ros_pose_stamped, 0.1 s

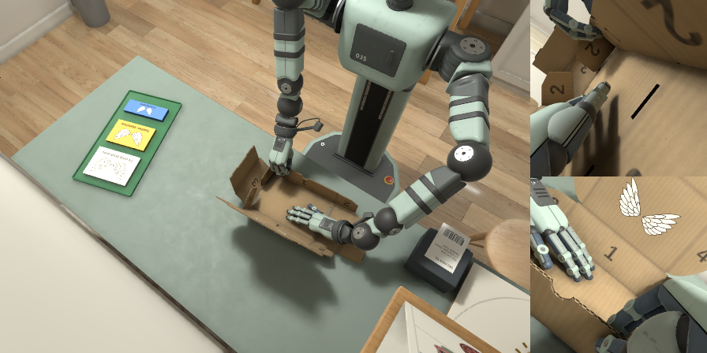R 478 -55 901, 3 25 -97, 100 6 4, 0, tips 14 32 104, 18 41 104, 6 42 104, -10 42 102. L 553 93 819, 4 -25 -97, -5 97 -25, 24, tips 46 -87 62, 22 -120 82, 3 -129 86, -15 -121 82. Base. Camera 952 234 1878, -38 -30 -88, -58 82 -3
right_pose: {position: {x: 0.4778, y: -0.0553, z: 0.9013}, orientation: {x: -0.677, y: -0.725, z: -0.100, w: 0.075}}
right_gripper: {position: 0.0000}
right_thumb: {thumb_x: 0.0138, thumb_y: 0.0324, thumb_z: 0.1038}
right_index: {index_x: 0.0177, index_y: 0.0412, index_z: 0.1042}
right_middle: {middle_x: 0.0055, middle_y: 0.0419, middle_z: 0.1041}
right_ring: {ring_x: -0.0099, ring_y: 0.0421, ring_z: 0.1016}
left_pose: {position: {x: 0.5535, y: 0.0933, z: 0.8194}, orientation: {x: -0.027, y: 0.992, z: -0.126, w: 0.016}}
left_gripper: {position: 0.0244}
left_thumb: {thumb_x: 0.0465, thumb_y: -0.0874, thumb_z: 0.0625}
left_index: {index_x: 0.0219, index_y: -0.1203, index_z: 0.0819}
left_middle: {middle_x: 0.0031, middle_y: -0.1286, middle_z: 0.0857}
left_ring: {ring_x: -0.0150, ring_y: -0.1211, ring_z: 0.0824}
base: {forward: 0.0000, left: 0.0000, turn_left: 0.000}

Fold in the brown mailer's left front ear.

right_pose: {position: {x: 0.4770, y: -0.0552, z: 0.8870}, orientation: {x: -0.679, y: -0.724, z: -0.094, w: 0.078}}
right_thumb: {thumb_x: 0.0186, thumb_y: 0.0662, thumb_z: 0.0825}
right_index: {index_x: 0.0163, index_y: 0.0233, index_z: 0.0937}
right_middle: {middle_x: 0.0041, middle_y: 0.0325, middle_z: 0.0986}
right_ring: {ring_x: -0.0099, ring_y: 0.0384, ring_z: 0.0999}
left_pose: {position: {x: 0.5493, y: 0.0954, z: 0.8082}, orientation: {x: -0.021, y: 0.996, z: -0.087, w: 0.001}}
left_gripper: {position: 0.0087}
left_thumb: {thumb_x: 0.0470, thumb_y: -0.0874, thumb_z: 0.0623}
left_index: {index_x: 0.0227, index_y: -0.1158, index_z: 0.0859}
left_middle: {middle_x: 0.0091, middle_y: -0.1007, middle_z: 0.1056}
left_ring: {ring_x: -0.0140, ring_y: -0.1203, ring_z: 0.0835}
base: {forward: 0.0001, left: 0.0001, turn_left: 0.000}
